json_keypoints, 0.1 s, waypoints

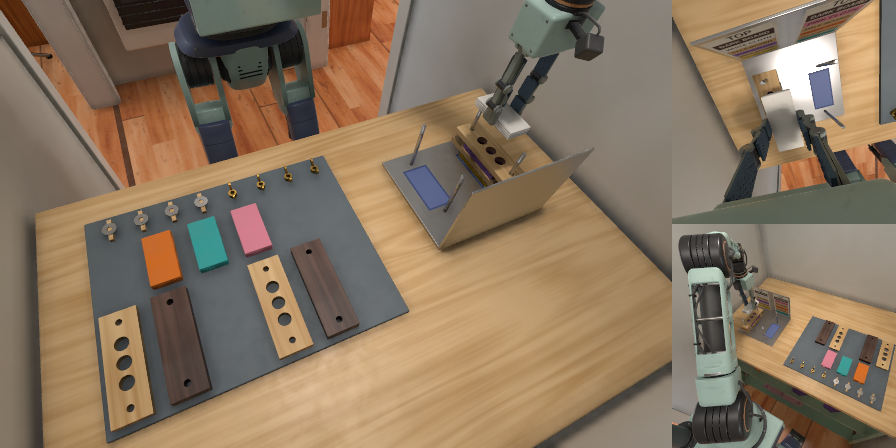R 519 342 180, -1 -1 -100, 0 -100 1, 44. Base. Camera 862 -169 605, -47 26 -84, 41 91 5
{"arm": {"points": [520.2, 342.9, 300.4, 519.5, 374.0, 180.2, 519.2, 310.0, 180.7]}, "base": [0.0, 0.0, 0.000]}

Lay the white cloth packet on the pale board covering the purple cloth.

{"arm": {"points": [522.4, 364.8, 276.0, 522.4, 393.1, 156.0, 522.4, 336.5, 156.0]}, "base": [0.6, 0.8, 0.000]}
